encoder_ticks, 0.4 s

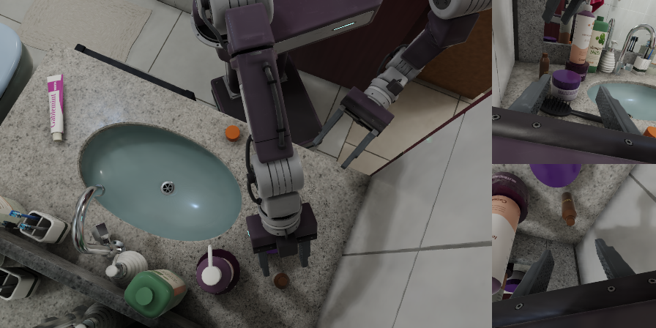R joints 7 34 79 0 37 0, 622 -261 227, 50 -6 -87, 13 99 0, 64. L joints -5 53 133 124 85 -8, 437 -64 156, 47 -87 -15, -88 -47 -5, 70. Torso joints 717. Camera 594 -332 1005, -23 9 -97, 35 94 0
2133,2439,2941,2049,2469,2048,64,1985,2652,3562,3462,3015,1958,70,717

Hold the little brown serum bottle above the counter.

2133,2438,2942,2048,2468,2049,64,1944,2680,3535,3522,3051,1992,70,717
